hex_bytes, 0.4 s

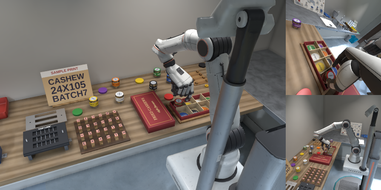R 217 825 1070, 0 100 -1, 79 0 -62, 33, tips 21 29 176, 21 103 178, 9 63 90, -14 61 81, -31 59 73. Camera 914, 0 61 79, 100 -1 0

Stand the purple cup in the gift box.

BFCA0772C7FC81575CC1B8008008007FF8128008007FD87C8027F58447F67FC83B
